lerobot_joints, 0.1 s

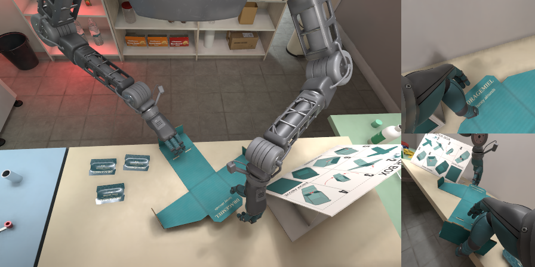R joints -23 39 -41 122 -1 -30 33, 265 -58 34, 4 29 -96, 86 48 18, 85, tips 15 -3 124, 21 97 125, 4 97 125, -12 97 122. L joints 34 36 -60 95 28 -67 73, 526 131 73, -17 -24 -96, -94 -24 23, 60, tips 16 -9 125, 22 -84 125, 4 -85 125, -12 -85 121. Torso joints 528. Camera 660 -44 745, -51 10 -86, 9 99 7
{"right_j1.pos": -22.6, "right_j2.pos": 39.4, "right_j3.pos": -41.3, "right_j4.pos": 121.5, "right_j5.pos": -0.9, "right_j6.pos": -29.9, "right_j7.pos": 33.3, "right_grip.pos": 89, "right_thumb_x.pos": 15.2, "right_thumb_y.pos": -3.2, "right_thumb_z.pos": 124.2, "right_index_x.pos": 21.0, "right_index_y.pos": 96.9, "right_index_z.pos": 125.1, "right_middle_x.pos": 4.2, "right_middle_y.pos": 96.6, "right_middle_z.pos": 125.5, "right_ring_x.pos": -12.3, "right_ring_y.pos": 97.0, "right_ring_z.pos": 121.5, "left_j1.pos": 34.2, "left_j2.pos": 35.5, "left_j3.pos": -60.1, "left_j4.pos": 95.0, "left_j5.pos": 28.0, "left_j6.pos": -67.2, "left_j7.pos": 72.9, "left_grip.pos": 62, "left_thumb_x.pos": 15.5, "left_thumb_y.pos": -9.3, "left_thumb_z.pos": 124.5, "left_index_x.pos": 21.6, "left_index_y.pos": -83.7, "left_index_z.pos": 125.0, "left_middle_x.pos": 4.0, "left_middle_y.pos": -84.5, "left_middle_z.pos": 125.0, "left_ring_x.pos": -12.5, "left_ring_y.pos": -85.0, "left_ring_z.pos": 121.4, "t1.pos": 528.1}

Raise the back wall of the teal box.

{"right_j1.pos": -22.7, "right_j2.pos": 39.1, "right_j3.pos": -41.0, "right_j4.pos": 121.2, "right_j5.pos": -1.3, "right_j6.pos": -29.7, "right_j7.pos": 33.4, "right_grip.pos": 89, "right_thumb_x.pos": 15.5, "right_thumb_y.pos": -3.4, "right_thumb_z.pos": 124.2, "right_index_x.pos": 21.0, "right_index_y.pos": 96.6, "right_index_z.pos": 125.1, "right_middle_x.pos": 4.2, "right_middle_y.pos": 96.5, "right_middle_z.pos": 125.2, "right_ring_x.pos": -12.3, "right_ring_y.pos": 96.6, "right_ring_z.pos": 121.5, "left_j1.pos": 34.3, "left_j2.pos": 35.3, "left_j3.pos": -60.2, "left_j4.pos": 94.7, "left_j5.pos": 28.0, "left_j6.pos": -67.4, "left_j7.pos": 72.8, "left_grip.pos": 60, "left_thumb_x.pos": 14.9, "left_thumb_y.pos": -11.8, "left_thumb_z.pos": 124.5, "left_index_x.pos": 21.1, "left_index_y.pos": -80.7, "left_index_z.pos": 125.0, "left_middle_x.pos": 4.0, "left_middle_y.pos": -82.1, "left_middle_z.pos": 125.1, "left_ring_x.pos": -12.5, "left_ring_y.pos": -82.5, "left_ring_z.pos": 121.4, "t1.pos": 528.0}
